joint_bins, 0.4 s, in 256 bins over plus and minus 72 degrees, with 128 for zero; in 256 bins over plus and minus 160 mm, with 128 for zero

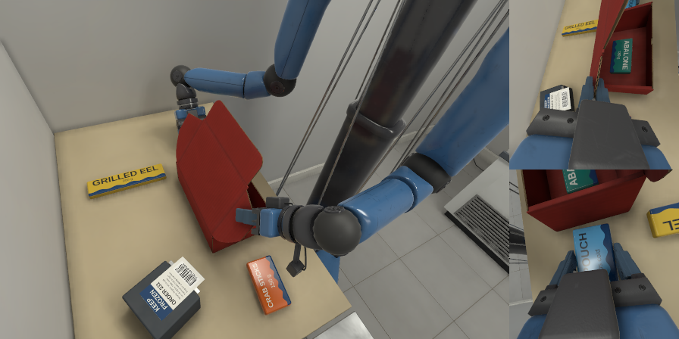R joints 56 -1 85 32 -108 -124, 315 -366 904, 20 61 -77, 95 -32 0, 71. L joints -7 -4 107 49 -85 -105, 440 1 1045, 15 -78 -61, -86 21 -47, 8. Torso joints 845. Base. Camera 689 215 1559, -52 -43 -74, -73 67 12

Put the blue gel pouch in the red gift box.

128 128 128 128 128 128 179 126 146 114 125 109 149 21 128 128 128 128
